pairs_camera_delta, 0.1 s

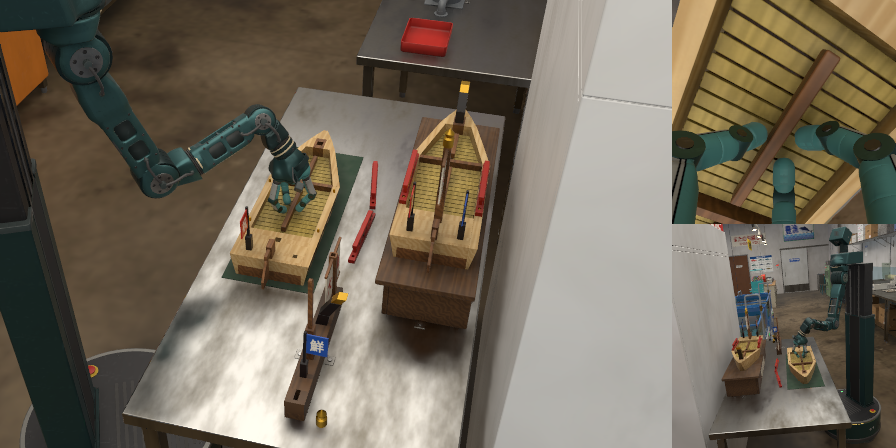R -114 -46 1974, -4 77 63, -97 -17 15, 25, tips 0 -24 151, 17 10 149, -17 10 149. Base. Camera 1294, 2 -77 -64

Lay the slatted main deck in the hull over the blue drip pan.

position x=+12 y=-18 z=-17 rotation rx=+0.0 ry=+0.1 rz=+0.2 grip=+17 thumb thumb_x=+0 thumb_y=-5 thumb_z=+2 index index_x=+9 index_y=+5 index_z=+3 middle middle_x=-9 middle_y=+5 middle_z=+3 | base forward=+0 left=+0 turn_left=+0.0
